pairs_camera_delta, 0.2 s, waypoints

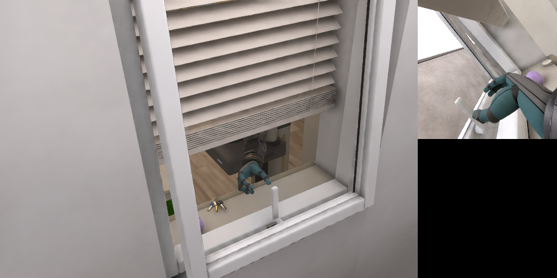R 144 132 1002, 44 42 -79, -89 28 -35, 42, tips 13 12 104, 18 67 105, 3 67 105. Camera 1724, -8 -86 -51

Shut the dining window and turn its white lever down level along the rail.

position x=+26 y=+17 z=-43 rotation rx=+0.1 ry=+0.1 rz=-0.2 grip=+1 thumb thumb_x=+0 thumb_y=+0 thumb_z=+0 index index_x=+0 index_y=+0 index_z=+0 middle middle_x=+0 middle_y=+0 middle_z=+0
